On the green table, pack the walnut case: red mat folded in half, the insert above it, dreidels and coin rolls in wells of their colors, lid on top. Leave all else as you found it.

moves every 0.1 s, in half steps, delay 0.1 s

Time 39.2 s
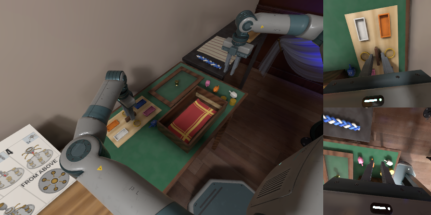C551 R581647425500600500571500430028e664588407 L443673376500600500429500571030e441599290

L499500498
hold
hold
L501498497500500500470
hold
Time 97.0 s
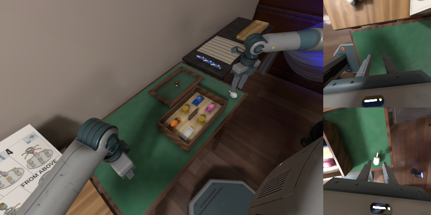C551 R591663408500600500590500543042e675595402 L454647297500600500429500570042e424588218

R498498497
hold
hold
R501510497
R501524497500502500500
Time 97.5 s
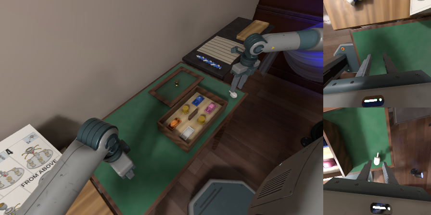C551 R590663408500600500590500543042e675595402 L454647297500600500429500570042e424588218

R501540497
R499548498
R499548498
R501542497
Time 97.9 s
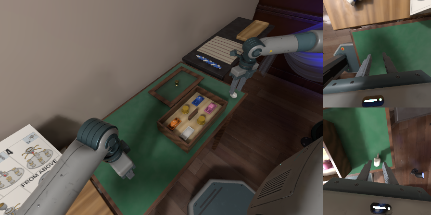C551 R590669408500600500591500542042e675597402 L454647297500600500429500570042e424588218

R502528499
hold
hold
hold
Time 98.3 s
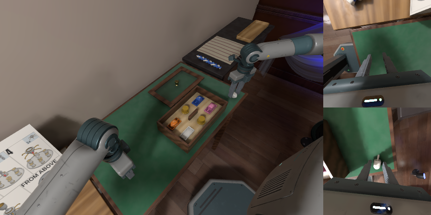C551 R590674408500600500591500542042e674599402 L454647297500600500429500570042e424588218

hold
R501498497501500502460
R501498497500500500460
R501498497500500500469
hold
